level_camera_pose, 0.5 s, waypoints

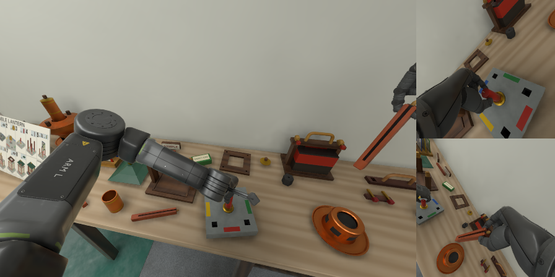R 429 157 308, 0 100 0, -32 0 95, 7, tips 15 31 125, 16 60 125, 7 46 63, -10 43 56, -22 42 51. L 79 543 343, 1 100 -1, -44 0 -90, 9, tips 15 -30 124, 15 -65 125, 7 -45 63, -10 -43 56, -22 -42 51. Base. Camera 658, 0 61 79, 100 0 0
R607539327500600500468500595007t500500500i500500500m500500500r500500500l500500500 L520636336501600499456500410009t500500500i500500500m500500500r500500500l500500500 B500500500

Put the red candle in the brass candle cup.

R608539327500600499469501595000t502516496i502485494m500499501 L520639336501600499455500411000t505458478i508540477r500500501l500500501
